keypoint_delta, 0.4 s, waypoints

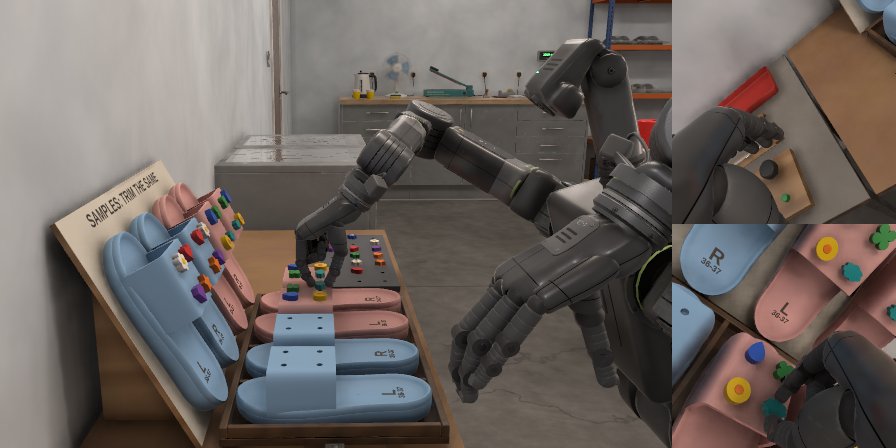R -26 342 1019, 0 100 0, -100 0 1, 4, tips 15 33 124, 15 61 125, 7 44 64, -10 43 57, -22 41 52. L 162 247 493, 0 100 0, 100 0 2, 96, tips 15 12 123, 21 -106 124, 4 -106 125, -13 -107 122, -28 -104 102. Base. Camera 432, 0 24 97, 100 0 0

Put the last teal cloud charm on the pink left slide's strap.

R500504500496500500505500500t500503499i501497499m500500500r500500500l500500500 L500500500 B500500500
